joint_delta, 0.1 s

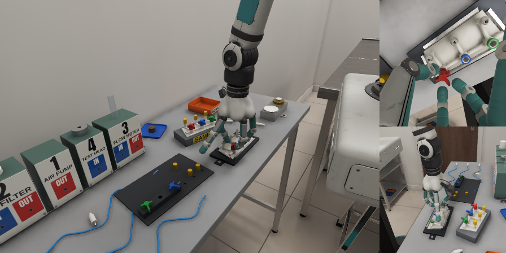R joints 14 28 136 5 16 168, 401 -78 58, 1 2 -100, -99 12 -1, 29, tips 0 -22 147, 113 -37 129, 13 19 147, -14 18 147, -113 -37 129. Torso joints 776. Camera 191 502 452, 47 -74 -49, -86 -51 -5

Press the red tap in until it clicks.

R500490499495512495499t500500500i499500500m499499500r500499500l500500500
